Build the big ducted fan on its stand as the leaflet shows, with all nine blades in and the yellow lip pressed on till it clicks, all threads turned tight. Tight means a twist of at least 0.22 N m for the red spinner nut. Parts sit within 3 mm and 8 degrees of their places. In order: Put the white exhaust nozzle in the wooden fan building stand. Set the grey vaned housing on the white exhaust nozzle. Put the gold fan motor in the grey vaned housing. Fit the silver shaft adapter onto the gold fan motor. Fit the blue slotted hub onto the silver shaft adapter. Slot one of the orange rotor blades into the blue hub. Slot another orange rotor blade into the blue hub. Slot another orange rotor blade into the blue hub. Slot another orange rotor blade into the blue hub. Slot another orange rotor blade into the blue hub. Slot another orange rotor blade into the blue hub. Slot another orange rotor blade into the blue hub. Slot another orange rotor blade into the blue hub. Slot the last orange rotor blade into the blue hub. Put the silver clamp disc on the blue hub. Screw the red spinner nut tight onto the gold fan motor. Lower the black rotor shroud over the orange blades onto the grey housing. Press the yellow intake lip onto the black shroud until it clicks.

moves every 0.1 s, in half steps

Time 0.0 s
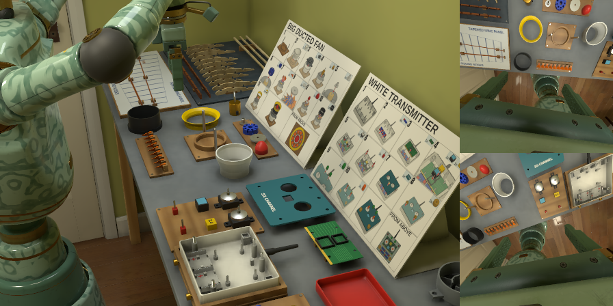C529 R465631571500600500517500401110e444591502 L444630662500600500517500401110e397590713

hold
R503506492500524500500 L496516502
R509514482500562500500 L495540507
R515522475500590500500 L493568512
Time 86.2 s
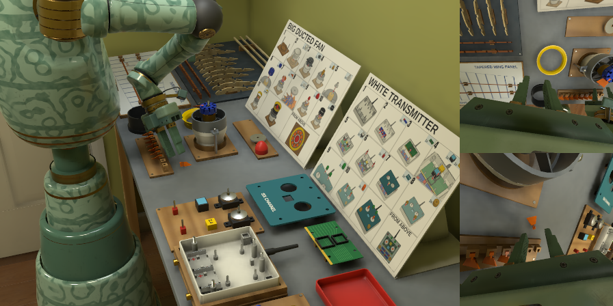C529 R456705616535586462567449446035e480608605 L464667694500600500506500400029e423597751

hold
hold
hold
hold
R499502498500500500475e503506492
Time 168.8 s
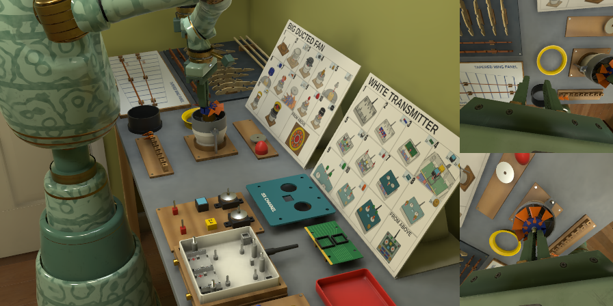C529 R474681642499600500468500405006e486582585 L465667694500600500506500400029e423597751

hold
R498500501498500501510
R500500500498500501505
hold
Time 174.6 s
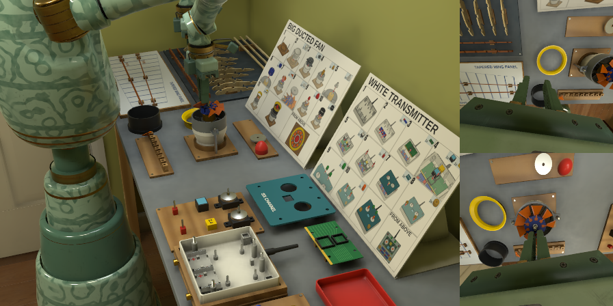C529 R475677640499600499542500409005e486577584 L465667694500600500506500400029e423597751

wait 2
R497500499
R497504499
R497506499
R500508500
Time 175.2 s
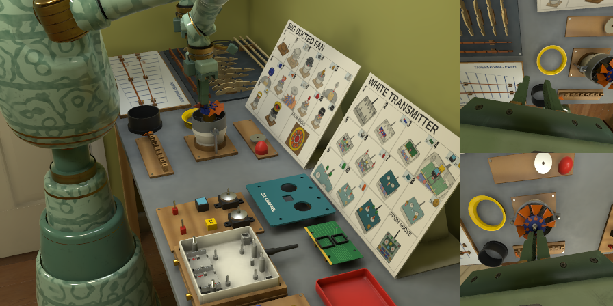C529 R474678640499600499542500409005e486578584 L465667694500600500506500400029e423597751

R500506500
R500506500
R500496500
hold
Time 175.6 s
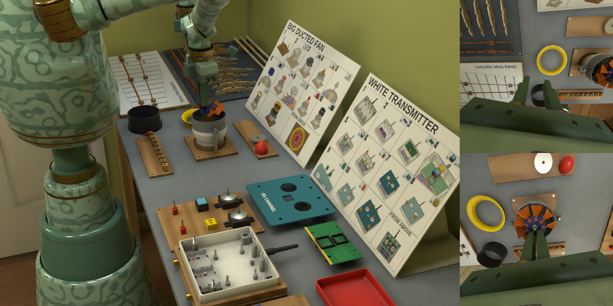C529 R474679640499600499542500409005e486579585 L465667694500600500506500400029e423597751

hold
hold
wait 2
R499496498
R499494498
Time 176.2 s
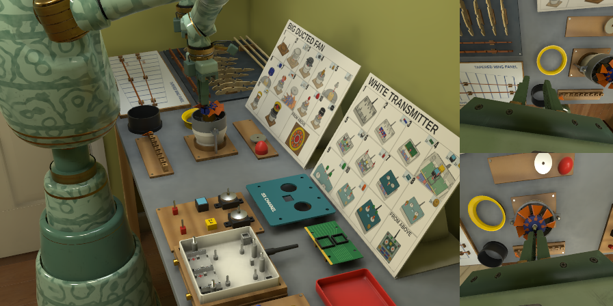C529 R474678640499600499542500409005e486578584 L465667694500600500506500400029e423597751

hold
R498498501
hold
hold
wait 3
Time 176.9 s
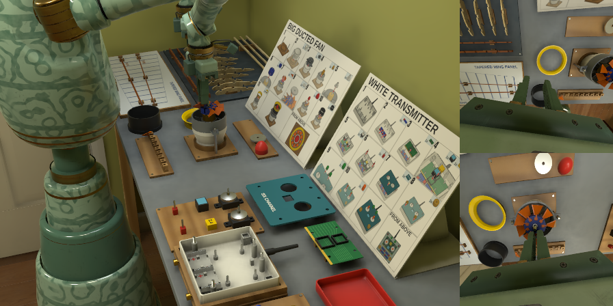C529 R474678640499600499542500409005e486578584 L465667694500600500506500400029e423597751

R500504500500502500500
R500506500
R499506498
R499506498
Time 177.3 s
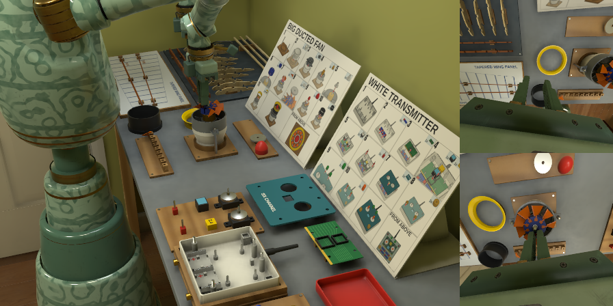C529 R474678640499600499541500409005e486578584 L464667694500600500506500400029e423597751

R500500500
hold
hold
hold
hold
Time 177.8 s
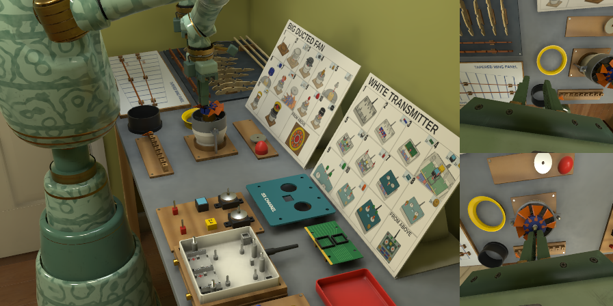C529 R474678640499600499541500409005e486579584 L465667694500600500506500400029e423597751

hold
R499498498
R499494498
R498492501
R498494501
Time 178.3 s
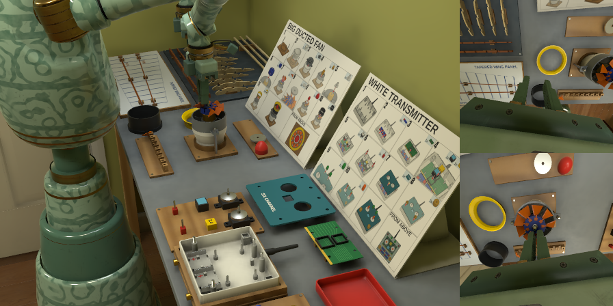C529 R474677640499600499541500409005e486578584 L465667694500600500506500400029e423597751

hold
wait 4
R500500500500502500500
R500502500500504500500
R499506498
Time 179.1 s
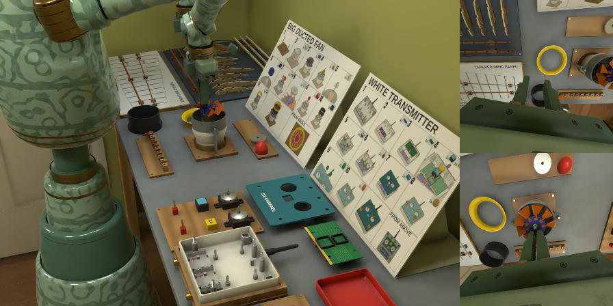C529 R474678640499600499540500408005e486578584 L465667694500600500506500400029e423597751

R497508499
R498506501
R500506500
R500508500
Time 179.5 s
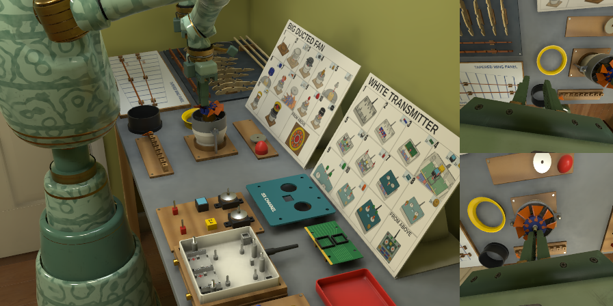C529 R474679640499600499539500408005e486579585 L465667694500600500506500400029e423597751

R498506501502514499500
R497502504501540497500
R498500505499560498500
R498500505500564500500
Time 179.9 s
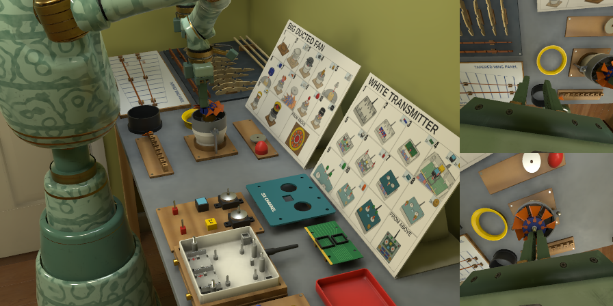C529 R474680641500600499515499401005e486581585 L465667694500600500506500400029e423597751

R499498507500564500500
R499498507500566500500
R498500505500552500500
R499500503502526499500
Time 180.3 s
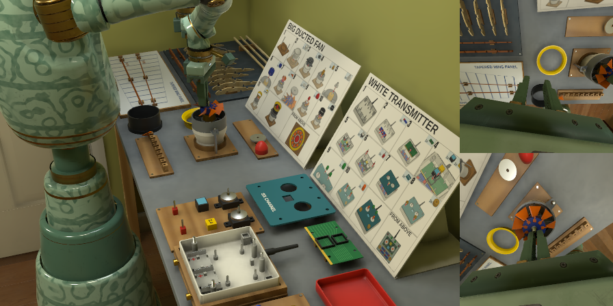C529 R474680643499600499471499404005e486583584 L465667694500600500506500400029e423597751

hold
hold
R499500498498500501510
R499498498498500501505
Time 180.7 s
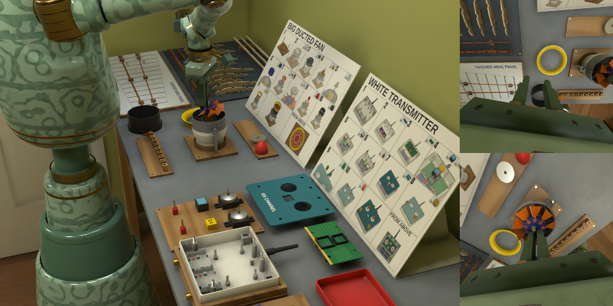C529 R474680643499600499468499405011e487584584 L465667694500600500506500400029e423597751

hold
R498482501
R498462501
R488460503502494499500
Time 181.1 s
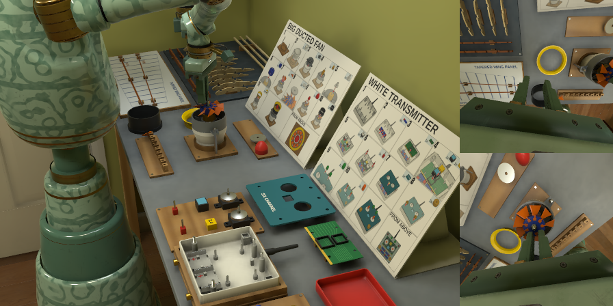C529 R474676643499600499468499405010e486581584 L465667694500600500506500400029e423597751

R477474507500490500500
R457496512500480500500
R438514519500470500500
R424534521500466500500
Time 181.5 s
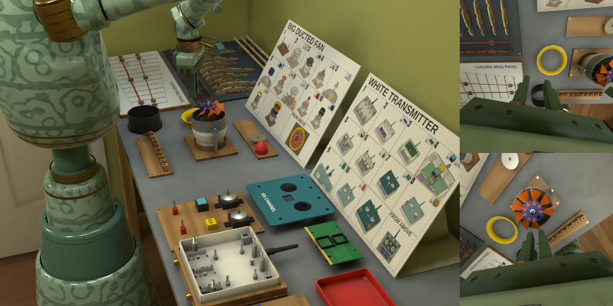C529 R465675645499600500482500402010e485579588 L465667694500600500506500400029e423597751

R419552521500464500500
R419566521500464500500
R422574522500464500500
R426578521500466500500
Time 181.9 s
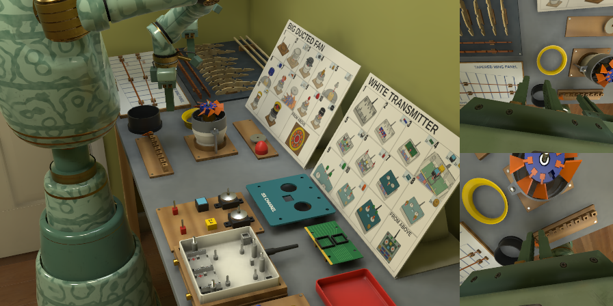C529 R448688650500600499508499400010e482589603 L465667694500600500506500400029e423597751

R427574520501466502500
R439560516501472502500e477566540
R457542512500482500500e487560515
R478522506502490499500e493540503
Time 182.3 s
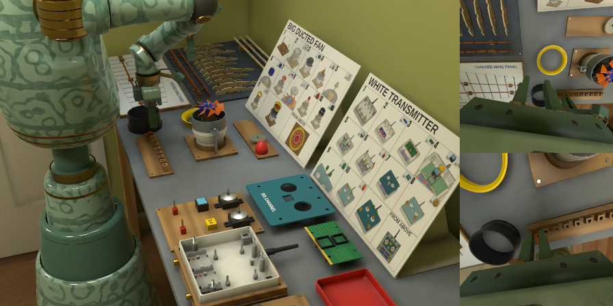C529 R436701653499600499528499404010e477602612 L464667694500600500506500400029e423597751

R492508502
R497500499
hold
hold
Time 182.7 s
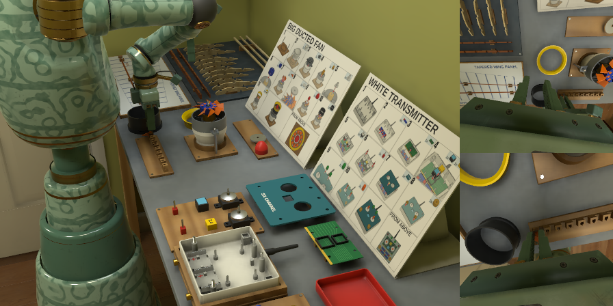C529 R435702653500600500529500404010e477604612 L464667694500600500506500400029e423597751

R500508500
R500518500
R500518500
R500512500
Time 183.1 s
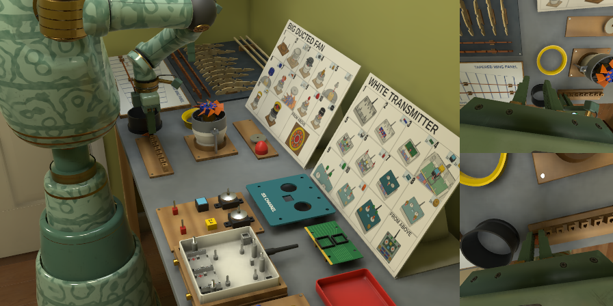C529 R435705653500600500529500404010e476606613 L464667694500600500506500400029e423597751

hold
hold
hold
R499500498500500500496
hold
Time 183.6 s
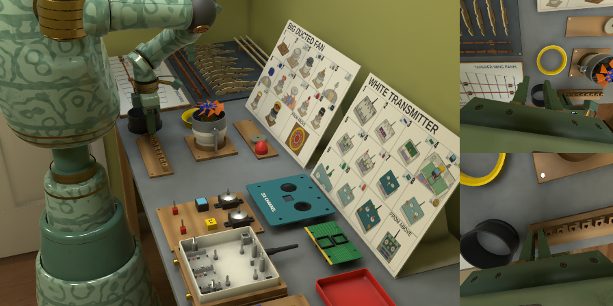C529 R435706653499600500529500404005e476607613 L465667694500600500506500400029e423597751

hold
hold
R500492500500500500497
R500480500
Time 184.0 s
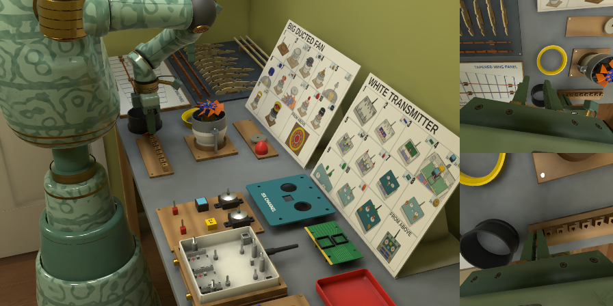C529 R435705653499600500529500404005e476606612 L464667694500600500506500400029e423597751

R502468499
R507460497500500500507
R521452492498498501500
R539442488498496501500
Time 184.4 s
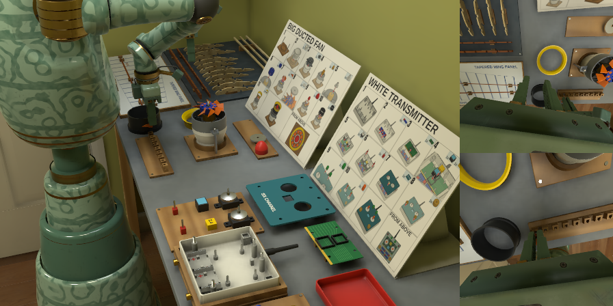C529 R437697653499600499530500405005e478600610 L464667694500600500506500400029e423597751

R554432483500496500500
R566424477500494500500
R574422473500494500500
R580424472498494501500
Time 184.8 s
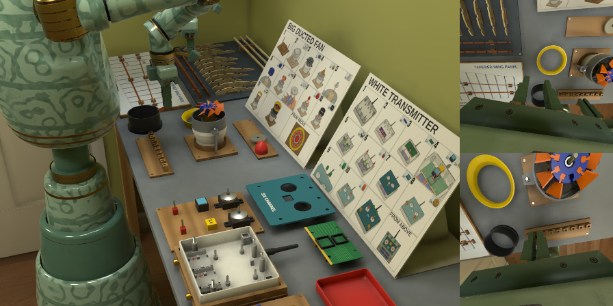C529 R450682648500600500534500406005e483585598 L465667694500600499506499400029e423597751

R580440472498494501500
R580466472500492500500
R573488476500494500500
R561500479499496498500
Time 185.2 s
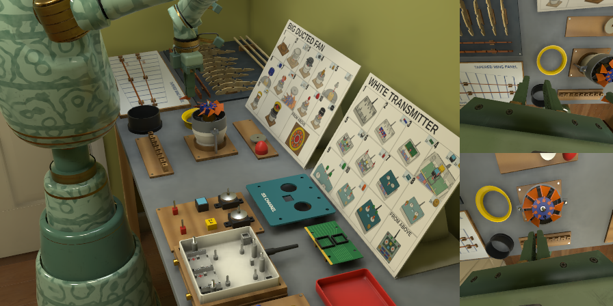C529 R467673643499600500538500408005e485577585 L465667694500600500506500400029e423597751

R544510485499496498500
R528518489
R513518494
hold
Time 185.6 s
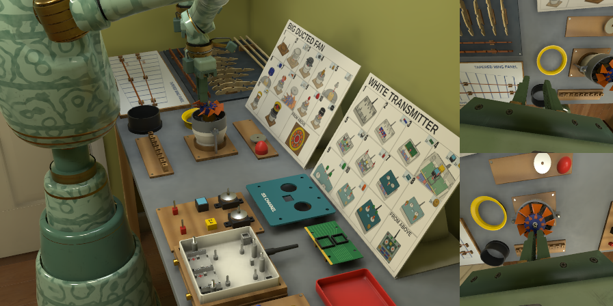C529 R474676641499600499540500408005e486579583 L465667694500600500506500400029e423597751

R500502500
hold
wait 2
R500502500
R500504500
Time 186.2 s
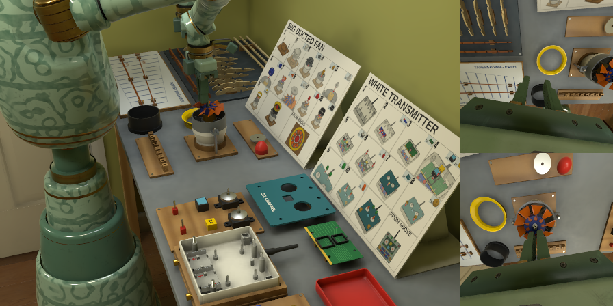C529 R474677641500600499540500408005e486579583 L465667694500600500506500400029e423597751

R498506501
R497508499
R499508498
R499506498
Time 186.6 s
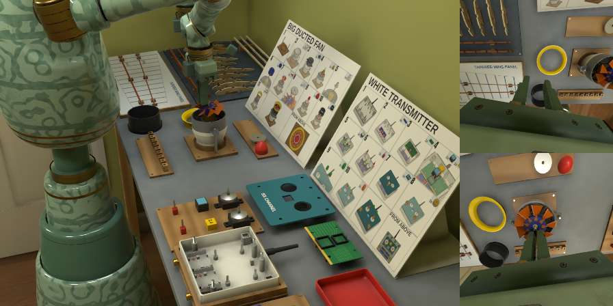C529 R474678641500600500540500408005e486580583 L464667694500600500506500400029e423597751

R500500500
R500498500
hold
hold
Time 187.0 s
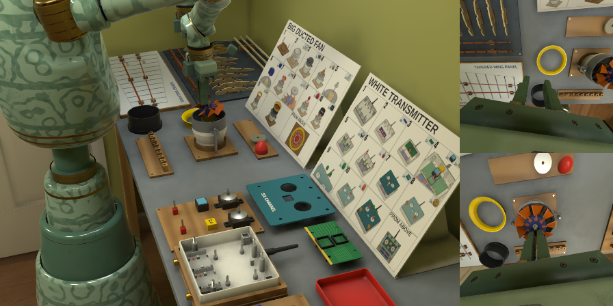C529 R474678641500600499540500408005e486580583 L465667694500600500506500400029e423597751

hold
hold
R500496500
R500494500
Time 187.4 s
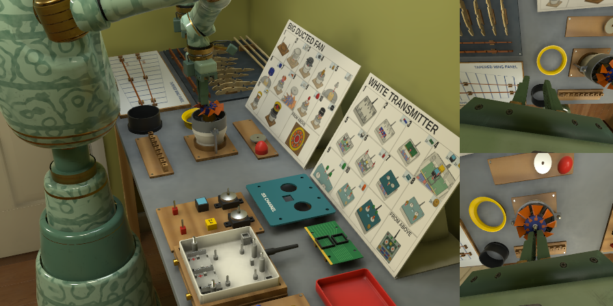C529 R474678641500600499540500408005e486580583 L465667694500600500506500400029e423597751

hold
hold
R499498498
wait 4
R500502500
R500504500
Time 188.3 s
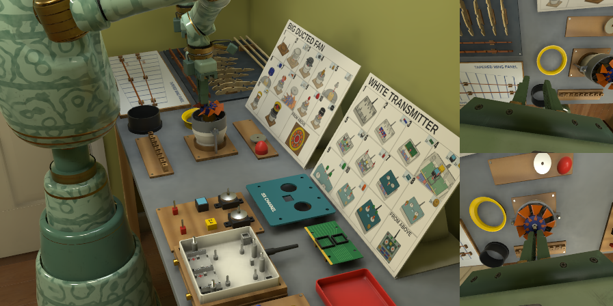C529 R474678641500600499540500408005e486580583 L465667694500600500506500400029e423597751

R500506500
R499506498
R499508498
R500508500
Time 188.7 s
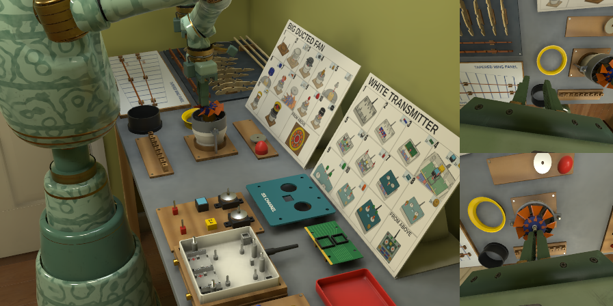C529 R474679640500600500540500408005e486581583 L465667694500600500506500400029e423597751

R498506501
R499504498500494500500
R499502498500480500500
R501500497500478500500
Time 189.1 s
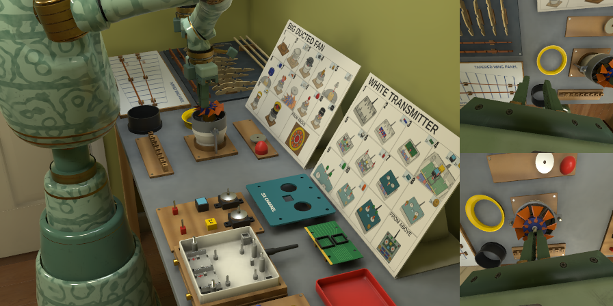C529 R474680640500600499546500411005e486581584 L465667694500600500506500400029e423597751

hold
hold
hold
R498498501500500500510
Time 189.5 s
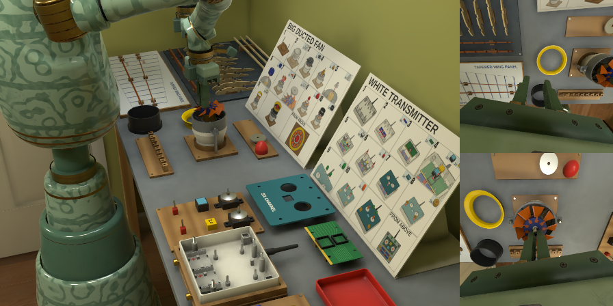C529 R474680640500600499550500414005e486581584 L465667694500600500506500400029e423597751

R498498501500500500505
hold
R499500498
R499488498
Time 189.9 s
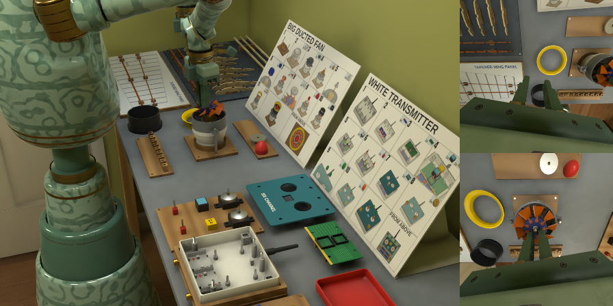C529 R474680640500600499550500414010e486581584 L465667694500600500506500400029e423597751

R500466500
R510456502500508500500
R525468501500518500500
R544484503500532500500
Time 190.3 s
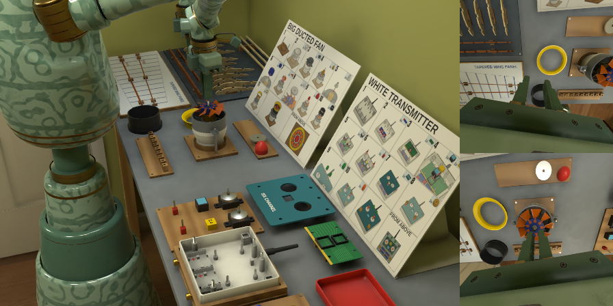C529 R478673641500600500542500409010e486577581 L464667694500600500506500400029e423597751

R563498503500546500500
R578514504500556500500
R580532505500560500500
R578554504499558498500
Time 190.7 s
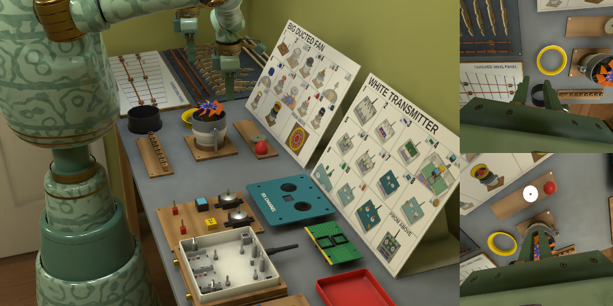C529 R494677642499600499502499400010e487582581 L465667694500600500506500400029e423597751

R572574503499554498500
R565586502499548498500
R559592502501542497500
R546582502501534497500
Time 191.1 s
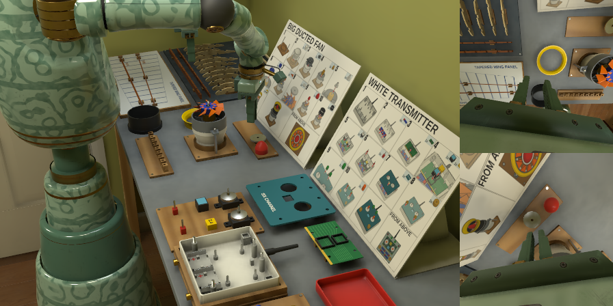C529 R508696643498600499468498405010e487598586 L465667694500600500506500400029e423597751

R528562502501522497500
R514538502501510497500
R504516500
hold
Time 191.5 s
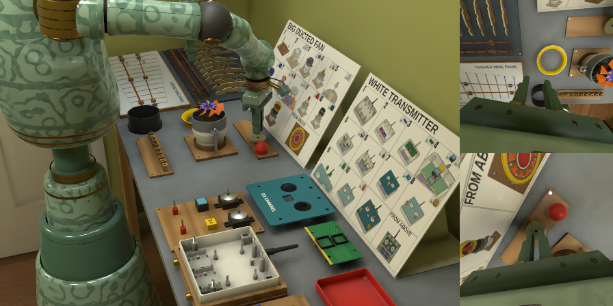C529 R511703643499600499461499408010e485606590 L465667694500600500506500400029e423597751

R500500500499500498500
hold
hold
R497498499500500500540
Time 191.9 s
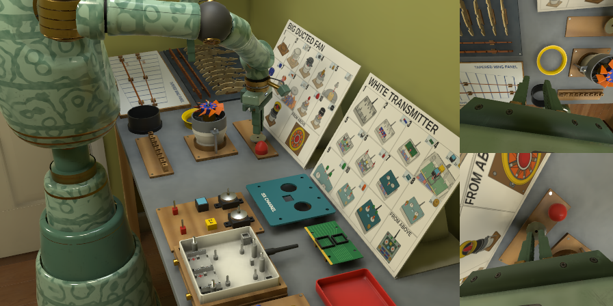C529 R511703643499600499461499408010e485606590 L465667694500600500506500400029e423597751

R497498499500500500540
R499500498500500500540
R500500500500500500512
hold
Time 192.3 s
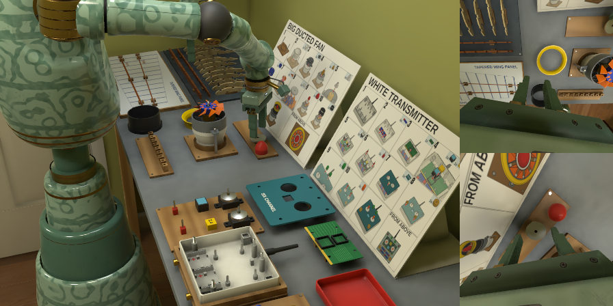C529 R511703643499600499461499408059e485606590 L465667694500600500506500400029e423597751

hold
R500506500
R500518500
R498524501
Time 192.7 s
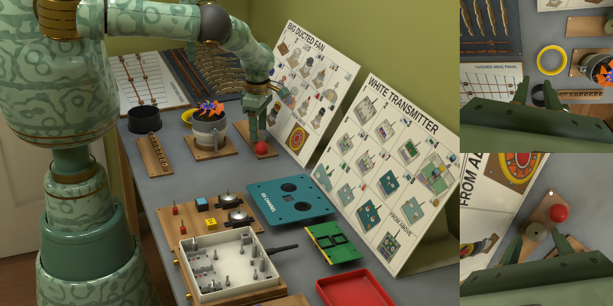C529 R511705643499600499461499408059e485608590 L465667694500600500506500400029e423597751

R498522501
R499516498
R499506498
hold
hold
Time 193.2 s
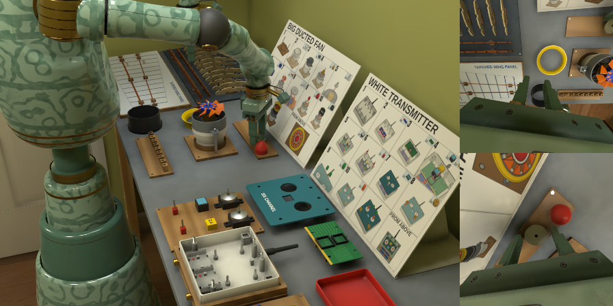C529 R511708643499600499461499408059e484610591 L465667694500600500506500400029e423597751

hold
R500498500500500500480
hold
hold
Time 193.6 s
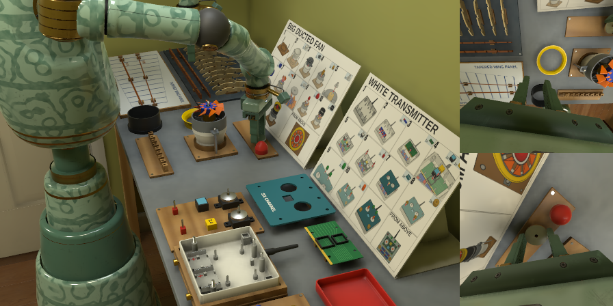C529 R511708643499600499461499408043e484610591 L465667694500600500506500400029e423597751

hold
R497484499500500500495
R497460499
R491434500
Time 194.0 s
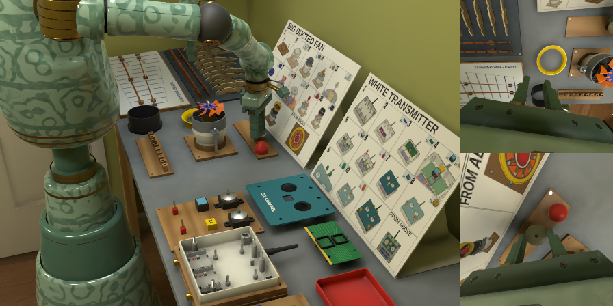C529 R510702643499600499461499408042e485607590 L465667694500600500506500400029e423597751

R476420501
R464408500
R453404499
R444410498
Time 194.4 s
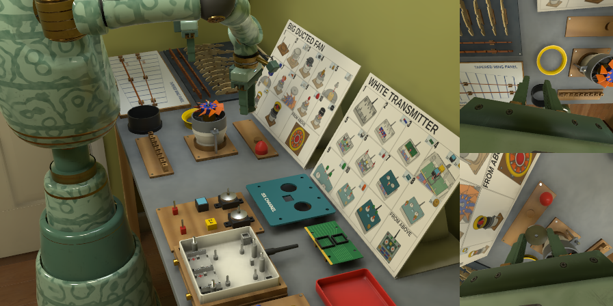C529 R503683643500600499461499408042e487592584 L465667694500600499506499400029e423597751

R435422498
R433444499501500502500
R433466499
R430484498
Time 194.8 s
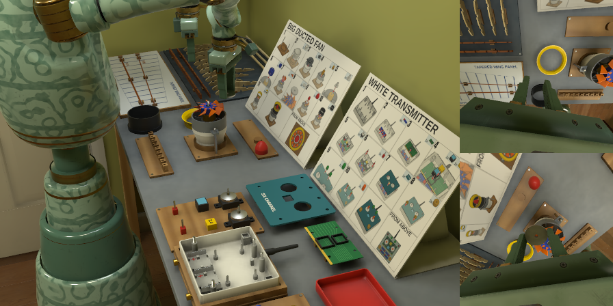C529 R489673642500600500461500408042e487581580 L464667694500600500506499400029e423597751

R428496497
R439504498
R460514500
R478516500e496502511
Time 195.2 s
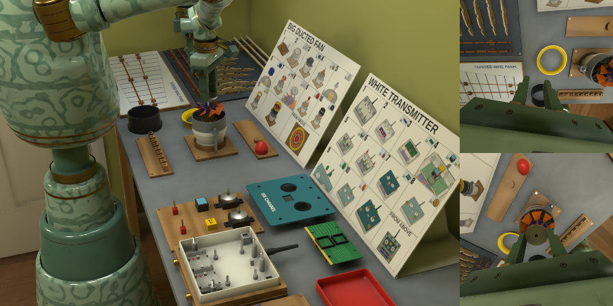C529 R478675642499600499461499408042e486580581 L464667694500600500506500400029e423597751

Re499498507
hold
R499498498
hold
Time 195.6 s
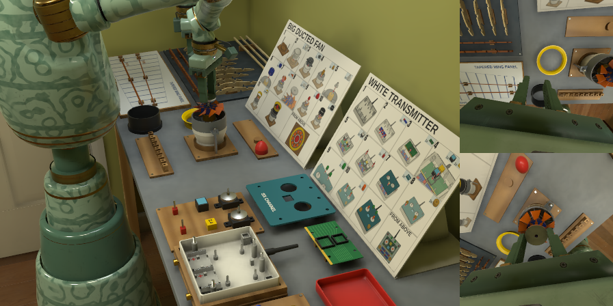C529 R477675642499600500461499408042e486580582 L465667694500600500506500400029e423597751

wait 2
R500502500
R499506498
R497508499
R497510499
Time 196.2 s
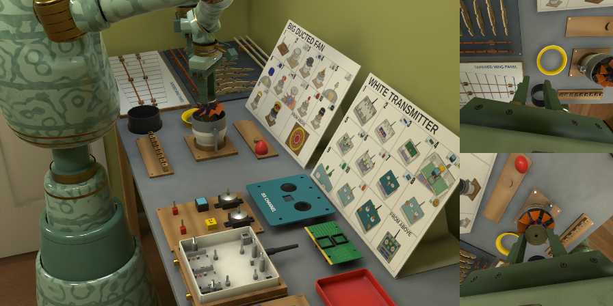C529 R477676642499600500461499408042e486581582 L465667694500600500506500400029e423597751

R500510500
R500510500
R500510500
R499510498
